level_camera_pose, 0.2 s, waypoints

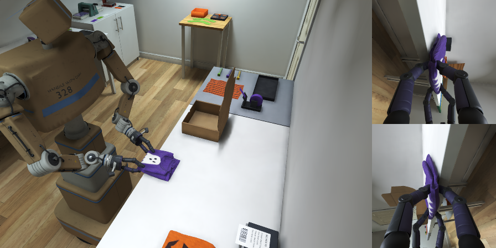R -214 932 775, 97 21 -7, -21 98 2, 3, tips 0 -10 147, 0 10 148. L -173 932 882, 74 21 -63, 17 -98 -13, 3, tips 0 8 147, 0 -12 148. Base. Camera 947, 0 64 76, 100 0 0
R446733444597521493479598502003t500500500i500500500 L457733471574521437517402487003t500500500i500500500 B500500500

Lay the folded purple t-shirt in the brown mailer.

R447730444596526493474597503000t500527485i500461475 L458730470574525437520403485000t500474484i500538476
